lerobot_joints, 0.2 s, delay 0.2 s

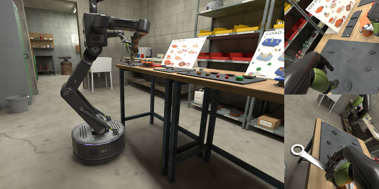R joints 83 37 -99 120 69 -45 16, 365 0 926, 0 1 -100, 29 96 1, 15, tips 15 30 125, 24 60 126, 6 61 125, -10 42 56, -22 41 51. L joints 78 76 -79 129 70 -58 31, 419 240 998, 0 -1 -100, -89 45 0, 15, tips 15 -26 125, 15 -67 125, 7 -44 74, -10 -41 66, -21 -39 60. Torso joints 445. Base. Camera -160 -1472 996, 38 89 -26, 92 -39 1
{"right_j1.pos": 83.1, "right_j2.pos": 36.8, "right_j3.pos": -99.2, "right_j4.pos": 120.4, "right_j5.pos": 68.6, "right_j6.pos": -44.6, "right_j7.pos": 16.4, "right_grip.pos": 16, "right_thumb_x.pos": 15.0, "right_thumb_y.pos": 30.3, "right_thumb_z.pos": 124.5, "right_index_x.pos": 23.6, "right_index_y.pos": 60.3, "right_index_z.pos": 125.5, "right_middle_x.pos": 6.4, "right_middle_y.pos": 60.8, "right_middle_z.pos": 125.4, "right_ring_x.pos": -10.0, "right_ring_y.pos": 42.5, "right_ring_z.pos": 55.8, "right_little_x.pos": -21.8, "right_little_y.pos": 41.4, "right_little_z.pos": 50.9, "left_j1.pos": 78.3, "left_j2.pos": 75.6, "left_j3.pos": -79.2, "left_j4.pos": 128.6, "left_j5.pos": 69.6, "left_j6.pos": -58.3, "left_j7.pos": 31.0, "left_grip.pos": 15, "left_thumb_x.pos": 15.0, "left_thumb_y.pos": -25.8, "left_thumb_z.pos": 124.7, "left_index_x.pos": 15.3, "left_index_y.pos": -67.3, "left_index_z.pos": 125.1, "left_middle_x.pos": 6.7, "left_middle_y.pos": -44.0, "left_middle_z.pos": 73.8, "left_ring_x.pos": -9.6, "left_ring_y.pos": -40.7, "left_ring_z.pos": 66.3, "left_little_x.pos": -21.0, "left_little_y.pos": -39.1, "left_little_z.pos": 59.6, "t1.pos": 445.2, "forward.pos": 0.0, "left.pos": 0.0, "turn_left.pos": 0.0}

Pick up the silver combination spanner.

{"right_j1.pos": 82.9, "right_j2.pos": 34.7, "right_j3.pos": -98.7, "right_j4.pos": 120.8, "right_j5.pos": 62.1, "right_j6.pos": -47.4, "right_j7.pos": 27.8, "right_grip.pos": 0, "right_thumb_x.pos": 16.3, "right_thumb_y.pos": 44.5, "right_thumb_z.pos": 120.4, "right_index_x.pos": 22.5, "right_index_y.pos": 53.8, "right_index_z.pos": 123.5, "right_middle_x.pos": 5.5, "right_middle_y.pos": 54.0, "right_middle_z.pos": 123.2, "right_ring_x.pos": -10.5, "right_ring_y.pos": 42.0, "right_ring_z.pos": 55.9, "right_little_x.pos": -21.4, "right_little_y.pos": 41.4, "right_little_z.pos": 50.8, "left_j1.pos": 78.5, "left_j2.pos": 75.6, "left_j3.pos": -79.0, "left_j4.pos": 128.5, "left_j5.pos": 69.9, "left_j6.pos": -58.5, "left_j7.pos": 30.8, "left_grip.pos": 15, "left_thumb_x.pos": 15.7, "left_thumb_y.pos": -25.8, "left_thumb_z.pos": 124.7, "left_index_x.pos": 15.3, "left_index_y.pos": -67.5, "left_index_z.pos": 125.1, "left_middle_x.pos": 6.6, "left_middle_y.pos": -44.0, "left_middle_z.pos": 73.7, "left_ring_x.pos": -9.7, "left_ring_y.pos": -40.8, "left_ring_z.pos": 66.3, "left_little_x.pos": -21.0, "left_little_y.pos": -39.3, "left_little_z.pos": 60.1, "t1.pos": 443.4, "forward.pos": 0.0, "left.pos": 0.0, "turn_left.pos": 0.0}
